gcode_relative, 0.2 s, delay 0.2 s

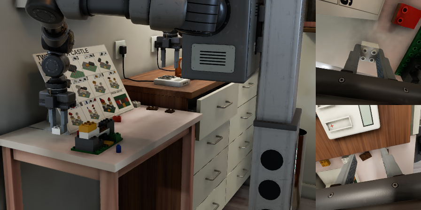R 390 -436 182, 0 1 -100, -100 10 0, 48. L 554 153 41, 0 0 -100, -100 1 0, 30. Base. Camera -228 1251 441, 36 -90 -24, -93 -37 1

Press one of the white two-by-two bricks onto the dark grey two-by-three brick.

T2 G91 G1 X-36.3 Y-18.0 Z15.7 A0.0 B0.0 C0.0 S0.1
